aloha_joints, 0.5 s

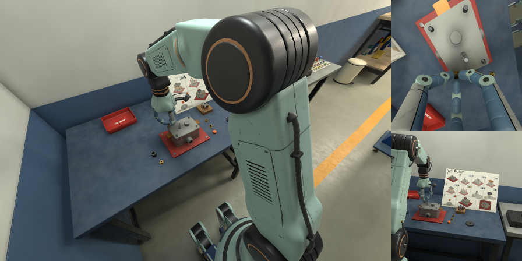R joints -4 14 90 -3 67 -119, 473 28 106, -4 -3 -100, -56 83 0, 11, tips 0 -14 145, 12 6 146, -11 6 145. Torso joints 157. Camera 46 168 554, 55 -36 -76, -55 -84 0
[-0.076, 0.250, 1.578, -0.048, 1.161, -2.073, 0.07, 0.000, -0.014, 0.145, 0.012, 0.006, 0.146, -0.011, 0.006, 0.145, 0.157]

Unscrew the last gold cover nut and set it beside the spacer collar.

[-0.077, 0.237, 1.567, -0.049, 1.183, -0.883, 0.13, 0.000, -0.017, 0.146, 0.014, 0.008, 0.146, -0.015, 0.009, 0.146, 0.157]
